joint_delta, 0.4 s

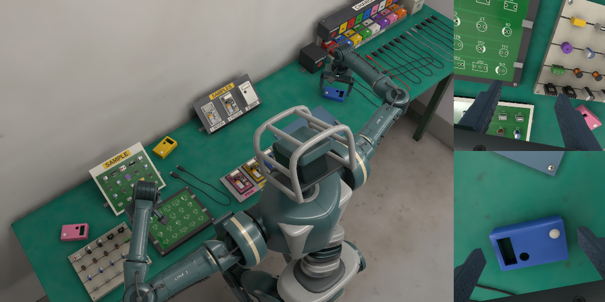R joints 111 81 -112 77 93 -89 52, 412 -577 45, 0 0 -100, 84 55 0, 104. L joints 125 90 -104 129 -91 101 -142, 344 392 133, 22 13 -97, -1 99 14, 60. Torso joints 264. Base. Camera -417 558 1474, 49 -33 -81, -60 -80 -3

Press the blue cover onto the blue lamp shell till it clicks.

R469491493476506538484500 B500500500
